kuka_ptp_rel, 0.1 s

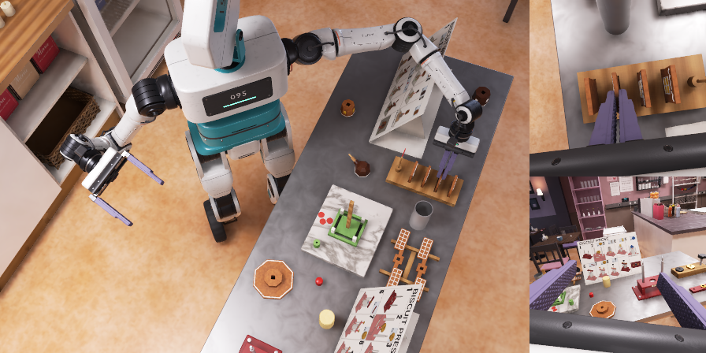R joints -15 30 69 138 -72 81 -9, 350 -340 395, 82 56 -16, 51 -82 -26, 128. L joints 49 85 -67 71 -69 63 -66, 426 579 77, 24 -24 -94, -70 -72 0, 5. Torso joints 392. Base. Camera 1089 -139 1725, -46 9 -88, 32 95 -7

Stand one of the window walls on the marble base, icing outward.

L: PTP_REL {A1 1.66, A2 0.90, A3 1.59, A4 1.18, A5 -1.10, A6 2.92, A7 1.61}
L: GRIP(6.2)
